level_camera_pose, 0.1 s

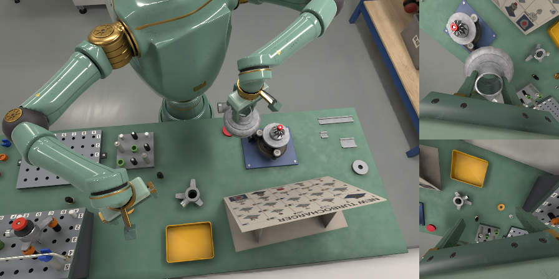R -190 729 135, 0 100 0, -82 0 -58, 110. L 113 726 426, 0 100 1, -81 0 -59, 50. Base. Camera 1014, 1 91 42, 100 -1 0
R452682284500600500418500442110 L528682356500600501419500441050 B500500500

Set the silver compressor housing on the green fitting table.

L514683356499600501419500441038
